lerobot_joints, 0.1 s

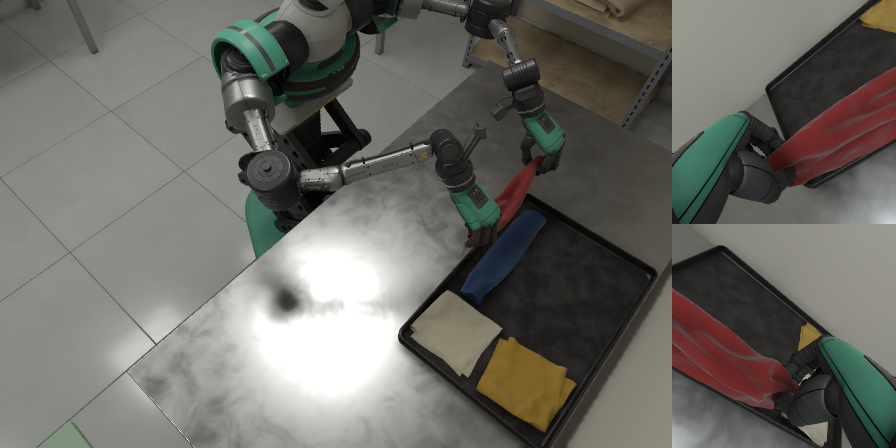R joints 91 36 -72 91 53 -80 52, 637 -117 144, 0 0 -100, 100 0 0, 2, tips 16 42 122, 20 59 125, 4 60 124, -12 55 121, -27 57 109. L joints 90 37 -70 92 53 -80 52, 633 119 145, 0 -2 -100, -100 1 0, 2, tips 16 -42 122, 21 -58 125, 4 -58 124, -12 -55 122, -28 -57 110. Torso joints 191. Base. Camera 837 -759 1042, -39 42 -82, 73 68 0
{"right_j1.pos": 91.4, "right_j2.pos": 36.1, "right_j3.pos": -71.6, "right_j4.pos": 91.0, "right_j5.pos": 53.1, "right_j6.pos": -79.5, "right_j7.pos": 52.1, "right_grip.pos": 2, "right_thumb_x.pos": 15.8, "right_thumb_y.pos": 42.3, "right_thumb_z.pos": 122.3, "right_index_x.pos": 20.5, "right_index_y.pos": 58.8, "right_index_z.pos": 124.9, "right_middle_x.pos": 3.9, "right_middle_y.pos": 59.8, "right_middle_z.pos": 124.3, "right_ring_x.pos": -12.4, "right_ring_y.pos": 55.4, "right_ring_z.pos": 121.4, "right_little_x.pos": -27.5, "right_little_y.pos": 57.1, "right_little_z.pos": 109.3, "left_j1.pos": 89.8, "left_j2.pos": 37.0, "left_j3.pos": -69.6, "left_j4.pos": 92.5, "left_j5.pos": 52.8, "left_j6.pos": -79.8, "left_j7.pos": 51.8, "left_grip.pos": 2, "left_thumb_x.pos": 15.7, "left_thumb_y.pos": -41.7, "left_thumb_z.pos": 122.1, "left_index_x.pos": 21.1, "left_index_y.pos": -58.0, "left_index_z.pos": 124.7, "left_middle_x.pos": 4.3, "left_middle_y.pos": -58.5, "left_middle_z.pos": 124.1, "left_ring_x.pos": -12.4, "left_ring_y.pos": -54.7, "left_ring_z.pos": 121.5, "left_little_x.pos": -27.8, "left_little_y.pos": -56.7, "left_little_z.pos": 109.6, "t1.pos": 190.8, "forward.pos": 0.0, "left.pos": 0.0, "turn_left.pos": 0.0}

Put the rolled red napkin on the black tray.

{"right_j1.pos": 91.4, "right_j2.pos": 36.1, "right_j3.pos": -71.6, "right_j4.pos": 91.1, "right_j5.pos": 53.1, "right_j6.pos": -79.5, "right_j7.pos": 52.1, "right_grip.pos": 0, "right_thumb_x.pos": 16.1, "right_thumb_y.pos": 47.6, "right_thumb_z.pos": 120.2, "right_index_x.pos": 20.7, "right_index_y.pos": 55.1, "right_index_z.pos": 123.5, "right_middle_x.pos": 4.2, "right_middle_y.pos": 58.2, "right_middle_z.pos": 123.5, "right_ring_x.pos": -12.4, "right_ring_y.pos": 55.8, "right_ring_z.pos": 121.4, "right_little_x.pos": -27.4, "right_little_y.pos": 57.0, "right_little_z.pos": 109.3, "left_j1.pos": 89.8, "left_j2.pos": 37.1, "left_j3.pos": -69.6, "left_j4.pos": 92.5, "left_j5.pos": 52.8, "left_j6.pos": -79.8, "left_j7.pos": 51.8, "left_grip.pos": 0, "left_thumb_x.pos": 16.5, "left_thumb_y.pos": -46.5, "left_thumb_z.pos": 120.5, "left_index_x.pos": 20.6, "left_index_y.pos": -53.9, "left_index_z.pos": 123.0, "left_middle_x.pos": 4.3, "left_middle_y.pos": -58.0, "left_middle_z.pos": 123.9, "left_ring_x.pos": -12.4, "left_ring_y.pos": -54.6, "left_ring_z.pos": 121.5, "left_little_x.pos": -27.8, "left_little_y.pos": -56.7, "left_little_z.pos": 109.6, "t1.pos": 190.8, "forward.pos": 4.3, "left.pos": -1.7, "turn_left.pos": 0.1}
